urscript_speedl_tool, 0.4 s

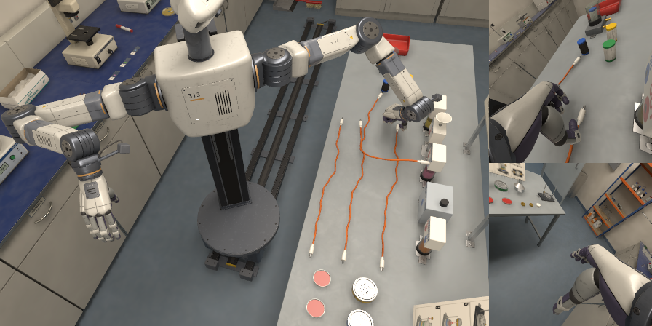R -438 812 474, 0 100 0, 20 0 -98, 96, tips 15 -12 123, 21 106 124, 4 106 125, -13 107 122, -28 104 102. L 518 1095 1012, 14 99 7, 44 0 -90, 21, tips 17 -22 106, 17 -72 108, 6 -44 74, -10 -40 66, -21 -39 59. Base. Camera 1928, -8 78 61, 100 10 0

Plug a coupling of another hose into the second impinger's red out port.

speedl(in_tool([0.000, 0.000, 0.000, 0.00, 0.00, 0.00]), a=5) # right
rq_move(0) # right
set_thumb([0.000, 0.000, 0.000]) # right
set_index([0.000, 0.000, 0.000]) # right
set_middle([0.000, 0.000, 0.000]) # right
set_ring([0.000, 0.000, 0.000]) # right
set_little([0.000, 0.000, 0.000]) # right
speedl(in_tool([0.013, 0.000, 0.078, 0.01, -0.01, -0.01]), a=5) # left
rq_move(202) # left
set_thumb([0.003, -0.007, 0.000]) # left
set_index([0.002, 0.007, 0.000]) # left
set_middle([0.000, 0.000, 0.000]) # left
set_ring([0.000, 0.000, 0.000]) # left
set_little([0.000, 0.000, 0.000]) # left
set_base([0.000, 0.000, 0.000])
